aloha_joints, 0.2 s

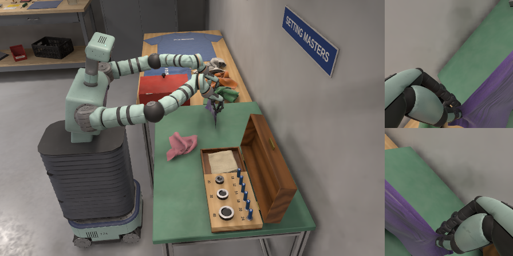R joints 110 41 -76 64 95 -85 77, 721 -96 971, 0 0 -100, 100 -3 0, 0, tips 12 31 105, 20 41 105, 3 41 105. L joints 104 39 -62 60 90 -88 66, 732 104 972, 0 0 -100, -100 7 0, 0, tips 12 -31 105, 18 -41 105, 3 -40 105. Torso joints 143. Base. Camera 482 -1397 1847, 7 80 -60, 100 -10 -2
[1.809, 0.684, -1.075, 1.053, 1.564, -1.528, 1.144, 0.00, 0.012, -0.031, 0.105, 0.018, -0.041, 0.105, 0.003, -0.040, 0.105, 1.924, 0.716, -1.321, 1.113, 1.653, -1.475, 1.342, 0.00, 0.012, 0.031, 0.105, 0.020, 0.041, 0.105, 0.003, 0.041, 0.105, 0.143, 0.000, 0.000, 0.000]

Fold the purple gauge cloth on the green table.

[1.832, 0.680, -1.066, 1.030, 1.583, -1.552, 1.132, 0.00, 0.013, -0.043, 0.100, 0.017, -0.032, 0.101, 0.004, -0.038, 0.104, 1.944, 0.713, -1.310, 1.092, 1.676, -1.500, 1.329, 0.00, 0.013, 0.045, 0.101, 0.017, 0.032, 0.101, 0.003, 0.037, 0.104, 0.143, 0.000, 0.000, 0.000]
